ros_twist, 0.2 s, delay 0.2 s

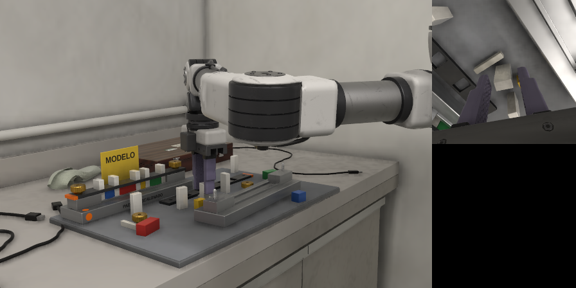R 691 157 51, 1 0 -100, -97 25 -1, 34. Camera -52 834 317, 71 -68 -18, -69 -72 -2

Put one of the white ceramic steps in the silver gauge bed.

twist: {linear: {x: 0.000, y: 0.000, z: 0.000}, angular: {x: 0.00, y: 0.00, z: 0.00}}
gripper: {position: 0.010}
